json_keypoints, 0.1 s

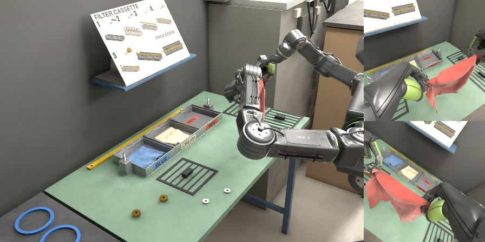R 471 -162 287, -1 21 -98, 100 4 0, 0, tips 15 45 121, 23 56 124, 6 54 123, -10 43 56, -22 42 51. L 494 23 283, -11 -45 -88, -97 23 0, 0, tips 16 -43 122, 24 -57 125, 5 -56 124, -10 -43 56, -22 -42 51. Base. Camera -1 1255 915, 47 -74 -48, -86 -51 -5
{"right": {"points": [471.6, -187.5, 404.8, 460.9, -162.7, 287.5, 480.9, -161.9, 287.5], "thumb": [14.6, 44.9, 121.4], "index": [22.6, 55.6, 124.3], "middle": [6.1, 53.6, 123.3], "ring": [-9.8, 42.8, 55.7], "little": [-21.8, 41.6, 51.0]}, "left": {"points": [507.3, 77.9, 389.0, 484.5, 25.6, 282.9, 504.0, 21.1, 282.8], "thumb": [15.6, -43.5, 121.9], "index": [23.9, -57.2, 124.5], "middle": [5.4, -55.9, 124.2], "ring": [-10.1, -42.8, 56.0], "little": [-21.7, -41.6, 51.1]}, "base": [0.0, 0.0, 0.000]}

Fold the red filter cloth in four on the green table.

{"right": {"points": [450.4, -188.7, 400.9, 439.9, -164.0, 283.5, 459.9, -163.2, 283.6], "thumb": [17.7, 63.1, 112.6], "index": [21.2, 45.2, 120.0], "middle": [5.4, 44.7, 118.9], "ring": [-10.7, 42.5, 55.8], "little": [-21.4, 41.4, 51.4]}, "left": {"points": [487.0, 83.2, 381.8, 464.3, 30.9, 275.8, 483.7, 26.3, 275.7], "thumb": [17.8, -64.3, 111.9], "index": [21.6, -46.1, 120.1], "middle": [5.2, -45.2, 118.7], "ring": [-10.6, -42.5, 56.2], "little": [-21.3, -41.6, 51.0]}, "base": [0.2, 0.1, 0.000]}
